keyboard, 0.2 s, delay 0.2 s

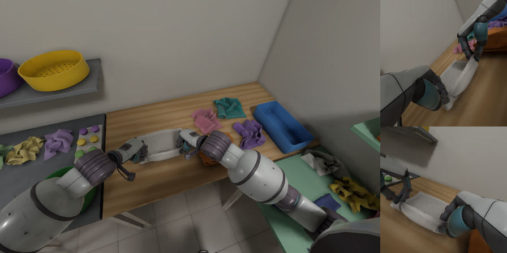R -42 627 363, -31 95 -1, -36 -11 92, 0, tips 22 50 154, 32 66 155, 4 59 154. L -227 625 318, 2 99 13, -23 13 -96, 0, tips 25 -57 152, 30 -75 153, 8 -66 156. Base. Head -7 51. Camera 695, 0 78 63, 100 0 0

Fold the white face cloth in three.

R> d1 f8 s11 L> d2 f7 s11
